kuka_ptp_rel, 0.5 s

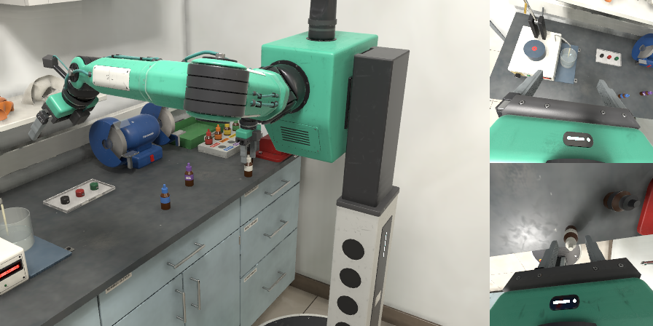R joints 45 56 -72 121 59 -85 62, 434 -252 77, 0 0 -100, 0 -100 0, 54. L joints 50 115 -49 123 93 -40 19, 473 555 427, 71 -1 -71, -1 -100 1, 110. Torso joints 735. Base. Camera -520 1298 832, 49 -78 -39, -85 -53 1

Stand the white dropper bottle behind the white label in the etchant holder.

R: PTP_REL {A1 -1.06, A2 -0.89, A3 -2.02, A4 -2.42, A5 -1.94, A6 2.62, A7 -0.40}
R: GRIP(51.1)
L: PTP_REL {A1 -0.01, A2 0.01, A3 -0.07, A4 0.02, A5 -0.06, A6 0.07, A7 0.03}
